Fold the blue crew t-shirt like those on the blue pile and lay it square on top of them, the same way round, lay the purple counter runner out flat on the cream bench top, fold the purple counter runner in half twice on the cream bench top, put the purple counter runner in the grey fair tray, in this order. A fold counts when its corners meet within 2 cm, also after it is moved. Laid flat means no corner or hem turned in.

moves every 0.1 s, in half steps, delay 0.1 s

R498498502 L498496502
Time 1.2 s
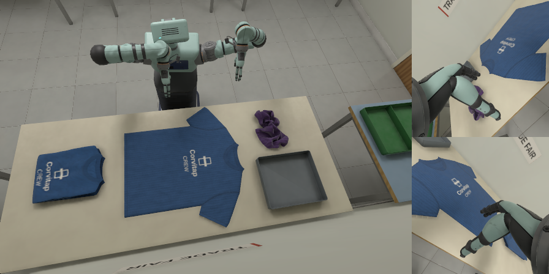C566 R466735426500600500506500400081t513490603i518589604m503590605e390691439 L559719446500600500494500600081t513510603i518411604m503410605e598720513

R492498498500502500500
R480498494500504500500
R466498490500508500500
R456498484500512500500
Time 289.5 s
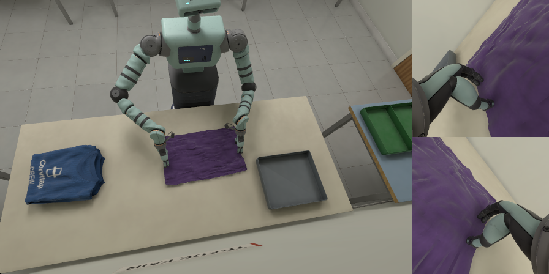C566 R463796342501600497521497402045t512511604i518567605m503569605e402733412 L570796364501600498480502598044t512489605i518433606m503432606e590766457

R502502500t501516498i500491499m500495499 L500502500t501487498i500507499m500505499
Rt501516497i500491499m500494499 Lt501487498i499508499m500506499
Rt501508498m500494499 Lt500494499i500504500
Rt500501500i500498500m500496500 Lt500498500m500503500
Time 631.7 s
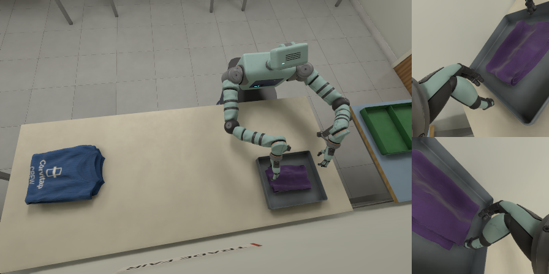C566 R615783321500600495500495400062t513502605i518577605m503577605e558767387 L683770338499600501509499600042t512488605i518433606m504433606e723750420

R490514492492504500500t500495500i500504500
R492514492492504500500
R492514494494504500500
R492516494494502500500
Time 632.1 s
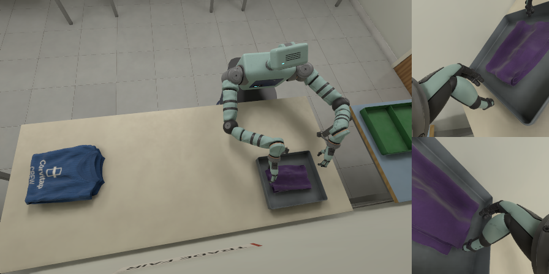C566 R614787319499599489497489401071t513497605i518581605m503581605e556770388 L683770338500600501509499600042t512488605i518433606m504433606e723750420

R494516496496502500500
R496516500498502500500
R498514502
R498510502
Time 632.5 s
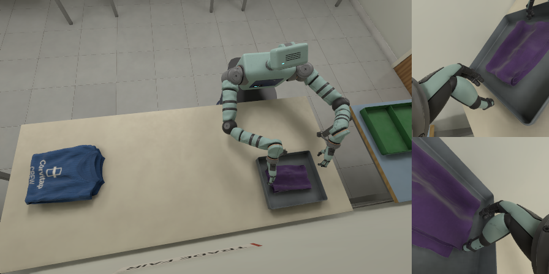C566 R613791318499599487496487401071t513497605i518581605m503581605e556772389 L683770338500600501509499600042t512488605i518433606m504433606e723750420

R498508502
R498506502
R498504502
R498504502
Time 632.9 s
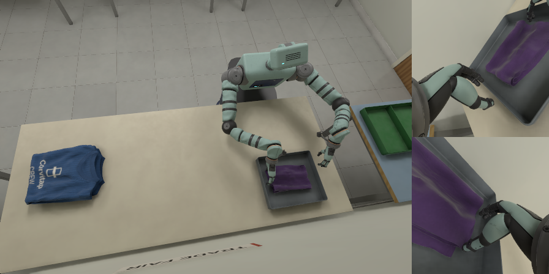C566 R613793318499599487496487401071t513497605i518581605m503581605e555773389 L683770338500600501509499600042t512488605i518433606m504433606e723750420

R500502504
R500502504
hold
R500500506500502500500
R500500508498506500500t500499499
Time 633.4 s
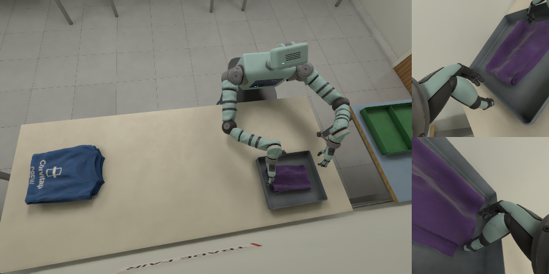C566 R613794318499599488496487401071t512498605i518581605m503581605e556773389 L683770338500600501509499600042t512488605i518433606m504433606e723750420

R502500510498506500500
R504500512500506500500t501497499
R504500512500506500500t502496499
R504498510500506500500t502496500
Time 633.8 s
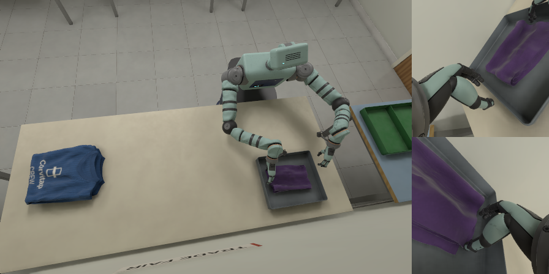C566 R613794319498599487492487401070t511499604i518581605m503581605e556774389 L683770338500600501509499600042t512488605i518433606m504433606e723750420

R502498510498506500500
R502498510498506500500t502497500
R502498510500506500500t502498500
R502496510500506500500
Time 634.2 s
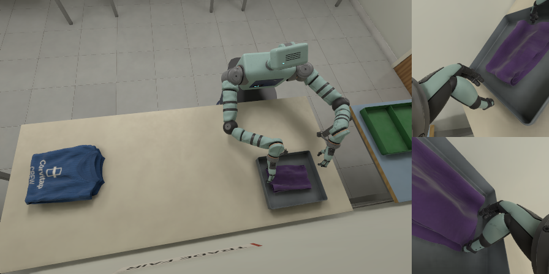C566 R614794321498599487487487402073t512496604i518581605m503581605e558775390 L683770338500600501509499600042t512488605i518433606m504433606e723750420

R504496512500506500500t502499500
R502496510500506500500t502500500
R500496506t501501500
R500496504
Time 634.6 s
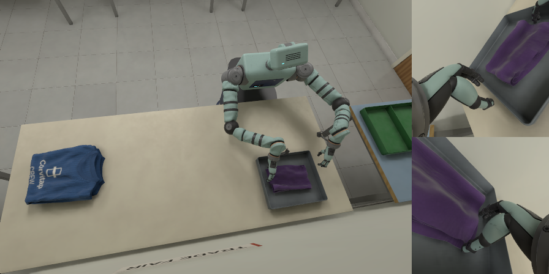C566 R615794323497599488483487402073t514495604i518581605m503581605e559776390 L683770338499600501509499600042t512488605i518433606m504433606e723750420

Rt499501500
Rt499501500
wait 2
R496492504
R494488504t500501500
R494484504
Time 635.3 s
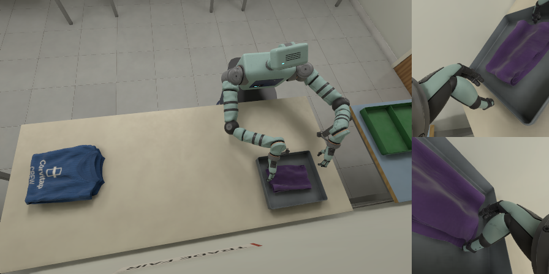C566 R615794323497599487483487402072t513497604i518581605m503581605e559776390 L683770338499600501509499600042t512488605i518433606m504433606e723750420

R496480502502498500500t500502500i500498500m500498500e496486494
R496478500502496498500t500505501i500497500e498482494
R496478500504496498500t499503500i500498500m500498500e500486496
R498478500504494500500t500505500i500498500
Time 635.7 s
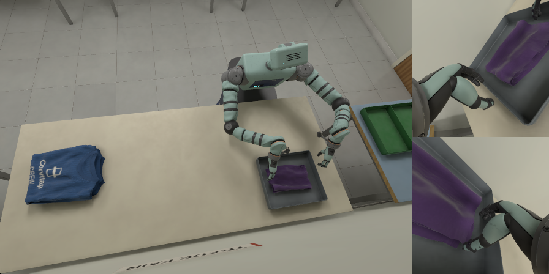C566 R614790323498599489485489402067t513500605i518579605m503580605e559773389 L683770338499600501509499600042t512488605i518433606m504433606e723750420

R500480500504494500500t500510500i500494501m500497500
R500476498504496498500t500501500i500499500m500499500
R498478498504494498500t500506500i500495500m500496500
R498482500t500496500i500500499m500498500
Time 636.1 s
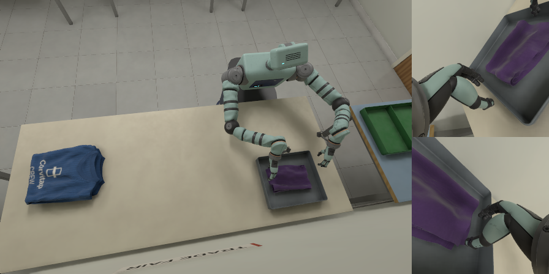C566 R614786322499600492488492401057t513506605i518575606m503578605e559771388 L683770338499600501509499600042t512488605i518433606m504433606e723750420

R498486500502498500500
R498490502i500502500
hold
hold
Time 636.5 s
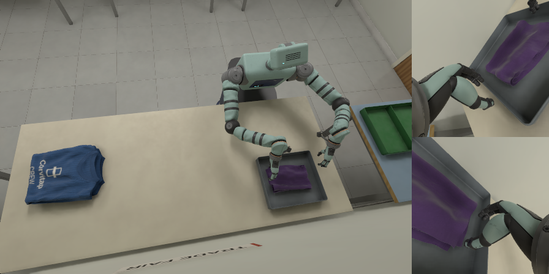C566 R614784322499600493491493401060t513503605i518576605m503576605e559769388 L683770338499600501509499600042t512488605i518433606m504433606e723750420

hold
R498502500498498500500t500499500i500501500m500501500
R498506496496496500500
R496510494496496500500
R496514494496496500500
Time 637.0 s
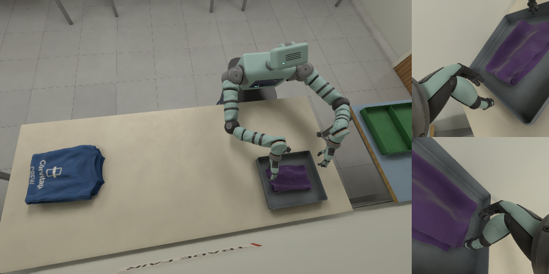C566 R614785321499600492492492401062t513502605i518576605m503576605e558770388 L683770338499600501509499600042t512488605i518433606m504433606e723750420

R496514492496496500500
R498514492496496500500
R498516496496496500500
R498516498
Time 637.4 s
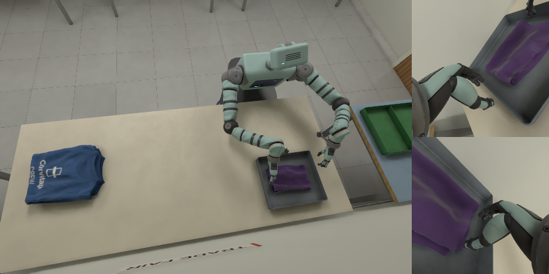C566 R614789318499599489495489401062t513502605i518577605m503577605e557772389 L683770338500600501509499600042t512488605i518433606m504433606e723750420

R498514500
R498510502
R498508502
R498508502
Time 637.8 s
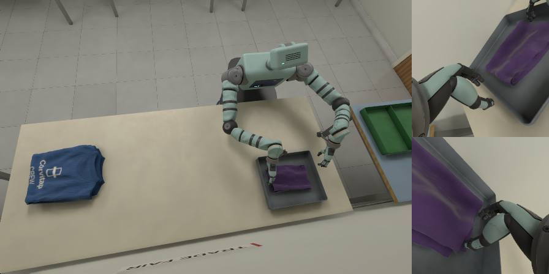C566 R614792318499599488496488401062t513502605i518577605m503577605e556773389 L683770338500600501509499600042t512488605i518433606m504433606e723750420

R500506504
R500502504
R498502502
R498504502
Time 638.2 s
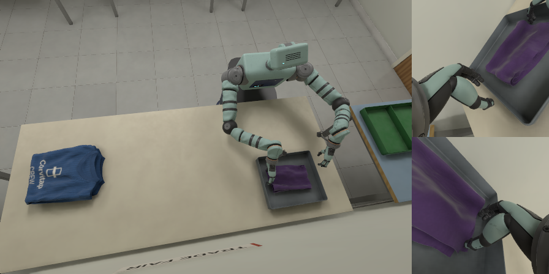C566 R614794318499599488496488401062t513502605i518577605m503577605e556773389 L683770338500600501509499600042t512488605i518433606m504433606e723750420

hold
R500504504498502500500
R502502506498504500500t500499499
R502502508500506500500
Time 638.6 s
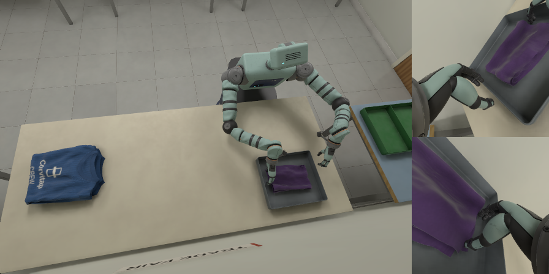C566 R614794318499599488495488401061t512503605i518577605m503577605e557774389 L683770338499600501509499600042t512488605i518433606m504433606e723750420

R502502508498506500500
R502502508498506500500t503496500
R502502508500506500500
R504502508500506500500t504494500
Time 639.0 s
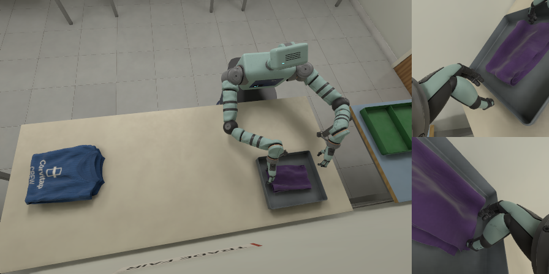C566 R614794319499599488491488401059t510505604i518577605m503577605e558774390 L683770338500600501509499600042t512488605i518433606m504433606e723750420

R504502508498506500500t504494500
R502500508498506500500t505494500
R502502506t505493500
R502502506498504500500t506493500
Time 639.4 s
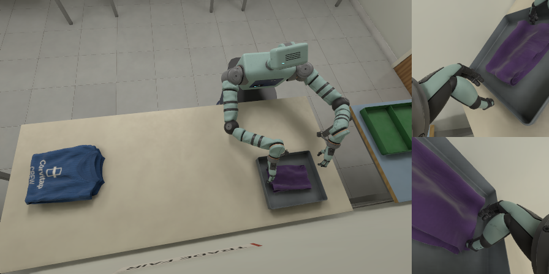C566 R615794320498599488487488401060t511504604i518577605m503577605e559775390 L683770338500600501509499600042t512488605i518433606m504433606e723750420

hold
R502502504t506493500
R502502504500500500500
hold
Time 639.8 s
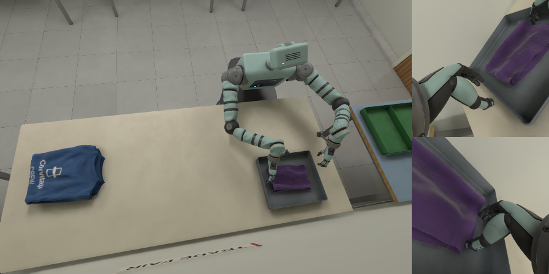C566 R615794320498599488486488402062t512502604i518577605m503577605e560775390 L683770338500600501509499600042t512488605i518433606m504433606e723750420

Rt506494500
hold
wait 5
R504502504498502500500t505494499
hold
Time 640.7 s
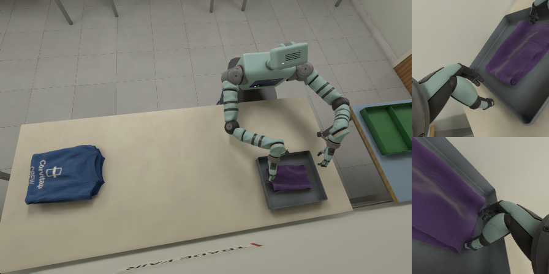C566 R615794321498599489486488402063t513501605i518577605m503577605e560775390 L683770338500600501509499600042t512488605i518433606m504433606e723750420

R506502504498504500500
R506502506498506500500t506496499
R506502506t506497499
R506502504500504500500
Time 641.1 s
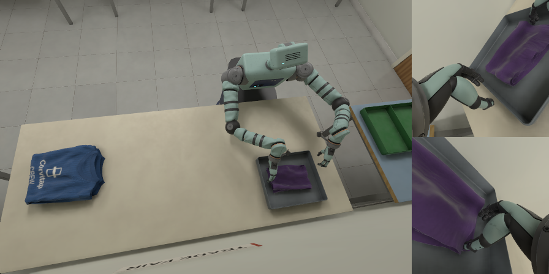C566 R616794321497599488484488402064t513500604i518577605m503577605e561775390 L683770338500600501509499600042t512488605i518433606m504433606e723750420

R506502504t505498500
R506500504498504500500t505499500
R504496504
R502490504t505500500
